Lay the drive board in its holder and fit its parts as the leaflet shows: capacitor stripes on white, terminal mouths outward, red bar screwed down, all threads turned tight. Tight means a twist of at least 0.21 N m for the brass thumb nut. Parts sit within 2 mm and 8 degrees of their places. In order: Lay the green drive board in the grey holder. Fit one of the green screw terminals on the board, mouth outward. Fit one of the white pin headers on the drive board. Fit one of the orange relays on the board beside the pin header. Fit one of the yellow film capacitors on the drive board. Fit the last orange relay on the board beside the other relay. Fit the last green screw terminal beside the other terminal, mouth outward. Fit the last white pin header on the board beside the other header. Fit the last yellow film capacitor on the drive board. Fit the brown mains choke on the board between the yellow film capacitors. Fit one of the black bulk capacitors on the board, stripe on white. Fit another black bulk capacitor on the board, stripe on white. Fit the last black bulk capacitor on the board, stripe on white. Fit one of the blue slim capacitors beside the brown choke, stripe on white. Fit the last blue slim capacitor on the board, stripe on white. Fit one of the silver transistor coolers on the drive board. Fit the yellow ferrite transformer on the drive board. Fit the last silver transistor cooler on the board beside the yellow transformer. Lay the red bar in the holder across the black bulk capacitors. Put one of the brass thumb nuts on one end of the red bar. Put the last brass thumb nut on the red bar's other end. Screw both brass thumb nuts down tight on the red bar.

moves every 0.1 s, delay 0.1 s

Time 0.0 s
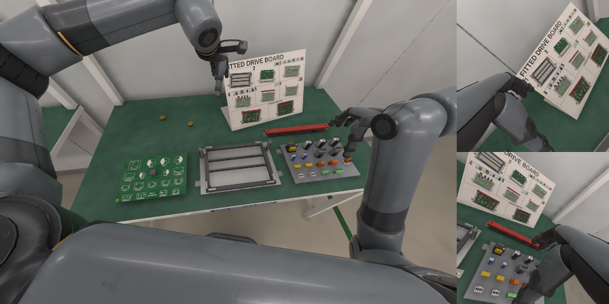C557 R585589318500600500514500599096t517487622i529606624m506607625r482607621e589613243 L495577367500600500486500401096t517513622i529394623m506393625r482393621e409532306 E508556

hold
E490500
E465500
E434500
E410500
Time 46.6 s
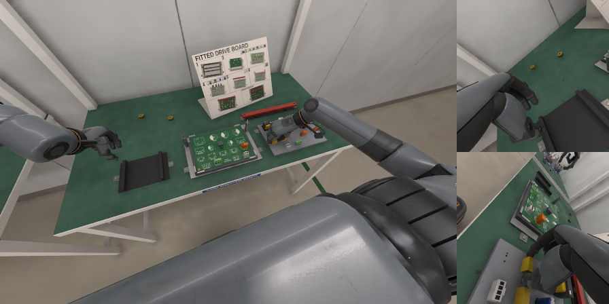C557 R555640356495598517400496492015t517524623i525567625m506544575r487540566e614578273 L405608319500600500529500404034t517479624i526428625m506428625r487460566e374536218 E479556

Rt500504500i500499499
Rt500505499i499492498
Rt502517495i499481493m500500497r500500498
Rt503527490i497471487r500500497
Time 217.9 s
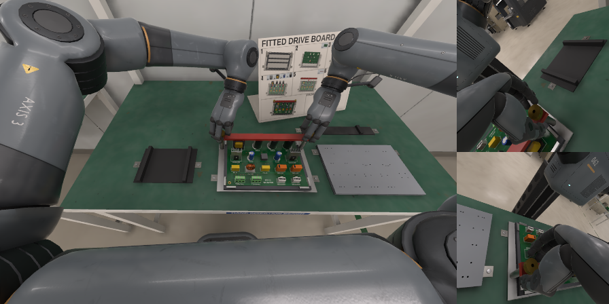C557 R570598330500600502464502407036t517521623i526574624m506573624r487540565e614534279 L495598331499600500523500597036t517480623i526427625m506426624r487460565e437527306 E497556

R498500500499455499500 L498501500500460499500r500500501
R498500499500466499500 L499500500500469499500r500500501
R499500499500480499500 L501499499500483500500
L501499499500495500500
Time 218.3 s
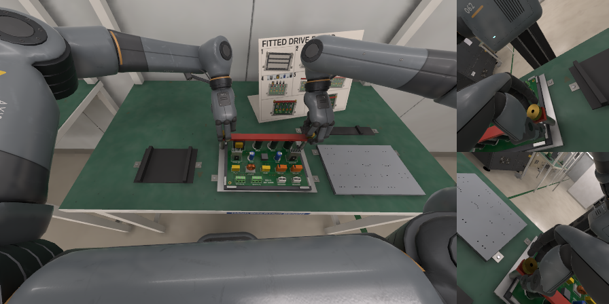C557 R570598329500600501523501403036t517521623i526573625m506573624r487540567e611535284 L495598331499600500469500595036t517480623i526427625m506427625r487460567e427527304 E497556

hold
hold
R500500500500502500500t500502500i500497500m500498500 L499500499500502499500t500498500i500505499m500503499
R500500499499504501500t500508500i499491500m500492500 L499500498500504499500t500492500i499507499m500509499
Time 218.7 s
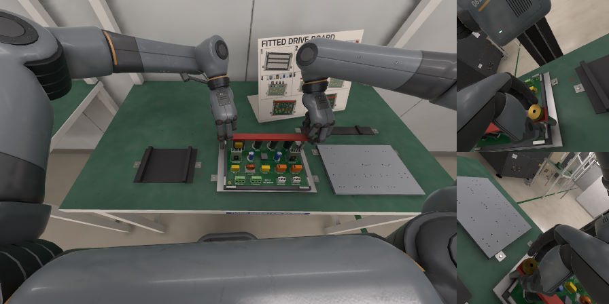C557 R570598330501600501525501403036t517521623i526573625m506573624r487540567e611535284 L495598331500600500468500595036t517480623i526427625m506427625r487460567e426527304 E497556

R500500499499505501500t500511500i499489500m500489500 L499500498500505499500t500489500m500511500
R501500500500506500500t500503500i500498500m500499500 L500500499500507500500t500491500i500504500m500504500
R501500500500515500500t501513497i500495498m500497498r500500498 L500500500500517500500t499500500i500499500m500499500
R501500500500527500500t503524492i499489496m500492496r500500497 L500500500500530500500t501491497i500505499m500505498r500500499
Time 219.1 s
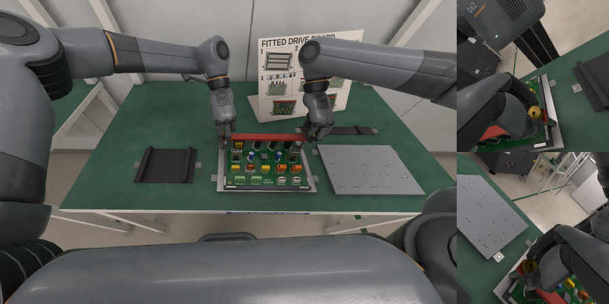C557 R570598330500600500515500401024t516526624i525566625m506566624r487540566e612535283 L495598331501600500479500598022t517472624i525433625m506434625r487460567e429528305 E497556

R502501500500538500500t504531488i499485495m500488495 L501501500501543501500t502479493i499511497m500512495r500500497e531495504
R501500499500547501500t505528489i499485495r500500497 L501500499501553501500t503471488i499515495m500516493
R501500499500551501500t506530488i499482494m500488495r500500497e514491474 L501499499501557501500t503471488i499515495m500516493r500500497
R501500499500551500500r500500497 L501499498501558501500t503470488i499515495m500517493r500500497
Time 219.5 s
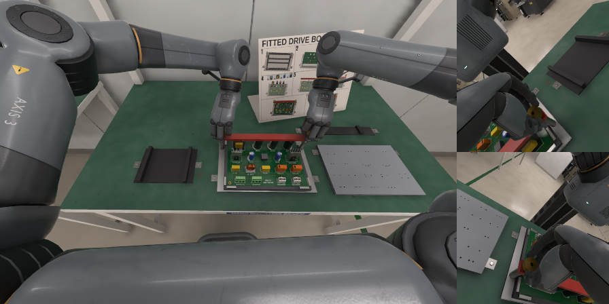C557 R570598330500600500455500411018t515530623i525566624m506563623r487540563e616533276 L494598331501600500546500589019t518470623i525435624m506435624r487460564e442525306 E497556

R501500499500551500500r500500497 L500499498501558500500r500500497
R502500499500551501500t507530488 L500499498501556500500t502477492i499511497m500513495e508476492
R502500499500551501500r500501497 L500499498501548501500t500492498i500503499m500504499r500500501
R502500499501550500500t505523492i499486496m500491497r500501498 L500499498501537501500t500500499i500499500m500499500r500500502
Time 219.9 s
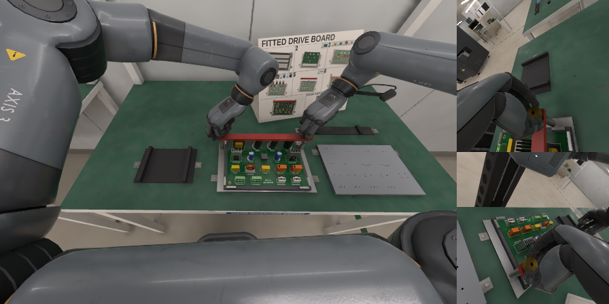C557 R570598330500600500405500467018t515530623i525566624m506563623r487541559e622529260 L495598330501600500597499524019t518471623i525435624m506436624r487460561e446516303 E497556

R501500499501543500500t501508498i500495499m500497499r500500501 L500499499500521500500t500500499i500498500m500498500
R501500499500530501500t499499500i500500499m500500499 L499499499500505500500t499501500i500498500m500497500
R501500500500505501500t500499500i500501500m500501500 L500500500500489500500t499501500i500498500m500497500
R500500500501479500500t500498500i500501500m500501500 L500500501500475500500t499501500i500497500m500497500
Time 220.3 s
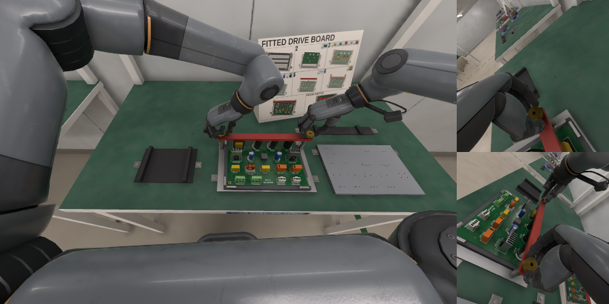C557 R571598330500600500402500520022t514528623i525568624m506565623r487541559e623526250 L495598330501600500600499501025t518474623i525432624m506433624r487460563e446515303 E497556

R499500500500461500500t500498500i500501500m500501500 L500500501500463500500i500499500
R499499500500452499500t500496500i500502500m500503500e492510542 L500499501500456500500i500501500
R499499500500448499500t500497500 L499499501499453499500t500502500i500501500m500499500r500500502
R499499499500447499500i500501500m500502499 L499500500499452499500i500499500r500500503
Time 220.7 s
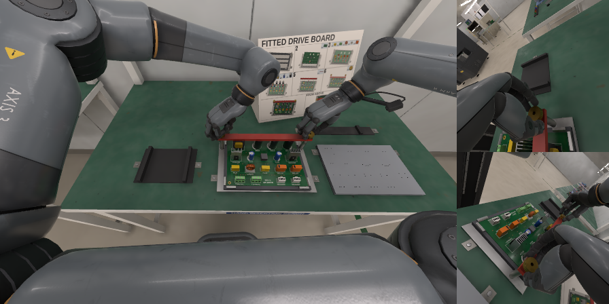C557 R570598330500600501408500460027t515525623i526570625m506568623r487541560e620530266 L495598330500600500583500556027t517475623i526431624m506431624r487460563e445522305 E497556

R499500499500448499500t500499500m500501500r500500502 L499501500500452500500e484512503
R498500500500448499500t502502501i500497500m500499502r500499507 L499500500500452500500t499498500i500501500m500502500r500500502
R498501500500447499500t502504501i500495500m500494502e484507529 L499500500500452499500t499496500i500503500m500504500
R498501499500449499500i500495500m500496501 L499501501500454499500m500504500
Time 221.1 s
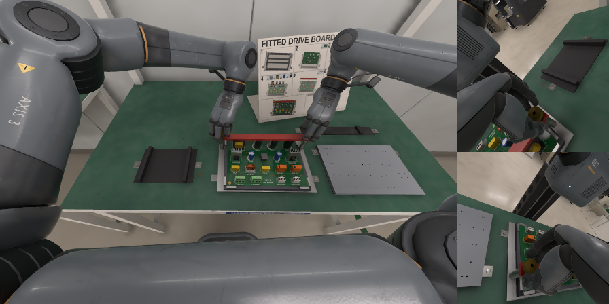C557 R570598330499600501466500406027t516525623i526569625m506568625r487540564e614534280 L495598331500600500523500597027t517475623i526431624m506431624r487460566e436527306 E497556

R498500499500457498500t501500500i499495500m500494500 L499501500500461499500t500497500i500503500m500504500
R499500499500469498500t501506498i500497499m500497498 L500501500500472499500t500497500i500499500m500499500
R500501500500494499500t501520494i499491497m500492496r500501498e498498502 L501500500500495499500t500501500i500499500m500501500
R502501501500521500500t503531489i499486495m500488494r500500497 L501500500500519499500t501490498i500505499m500506498r500500499
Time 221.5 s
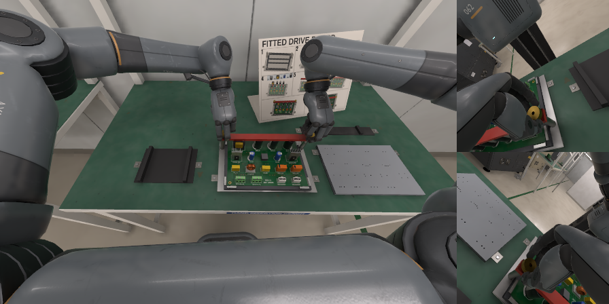C557 R570598330500600500520500402021t517527624i525566625m506562624r487540566e612535284 L495598331500600500473500596023t516472623i525432624m506432625r487460567e428528304 E497556

R502501500500539500500t503533487i499484494m500487494r500500497 L501500500500536500500t503478493i499512497m500513495r500500497e527497505
R502500500501549500500t505532487i499483494r500500497 L501500499501545500500t504469488i499516495m500516493
R503500500501553500500r500500497 L501500499501548501500r500500497
R503500499500553500500t507531488r500500497 L501500499501548501500i499516495m500516493r500500497
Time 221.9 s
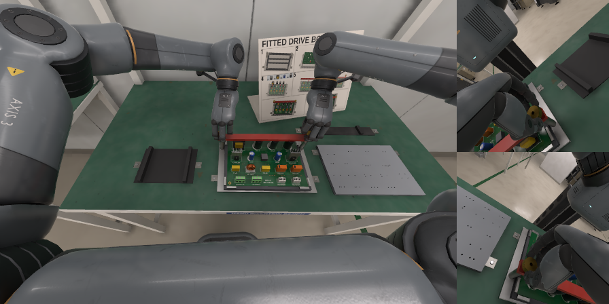C557 R570598330500600501460501408017t514530623i525565624m506561623r487540562e616534277 L494599331501600500529500596019t517470623i525434624m506435624r487460564e440527306 E497556

R503500499500553501500t508530488m500488495r500500497 L501500498501548501500r500500497
R503500499500554501500t508529489i499484495 L500499498501548500500r500500497e515484496
R503500499500554500500t507527490i499485495m500489496r500501497 L500500498500548500500t503470487m500515494r500500497
R502500498500552500500t505520494i499488497m500492497r500501499 L500500498501547501500t502476492i499511497m500511496
